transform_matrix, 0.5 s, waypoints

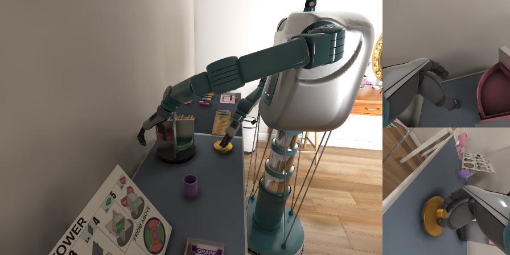R 301 -5 834, 42 -11 -90, 26 97 1, 26, tips 15 27 124, 24 68 125, 7 67 125. L 599 216 964, -3 -7 -100, -90 -42 6, 74, tips 15 -3 125, 24 -92 125, 7 -92 125. Base. Camera 294 948 1465, 16 -85 -49, -98 -18 -2
right matrix: -0.868 0.260 0.423 0.301 0.236 0.966 -0.108 -0.005 -0.437 0.006 -0.900 0.834; gripper: 0.026; thumb: 0.015 0.027 0.124; index: 0.024 0.068 0.125; middle: 0.007 0.067 0.125
left matrix: 0.427 -0.903 -0.034 0.599 -0.903 -0.424 -0.069 0.216 0.048 0.060 -0.997 0.964; gripper: 0.074; thumb: 0.015 -0.003 0.125; index: 0.024 -0.092 0.125; middle: 0.007 -0.092 0.125
base: 0.000 0.000 0.000

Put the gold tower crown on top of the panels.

right matrix: -0.869 0.260 0.420 0.301 0.234 0.966 -0.113 -0.006 -0.435 0.000 -0.900 0.832; gripper: 0.007; thumb: 0.016 0.045 0.119; index: 0.023 0.060 0.123; middle: 0.006 0.058 0.122
left matrix: 0.071 -0.997 -0.031 0.521 -0.997 -0.071 -0.023 0.296 0.021 0.033 -0.999 0.937; gripper: 0.075; thumb: 0.015 -0.002 0.125
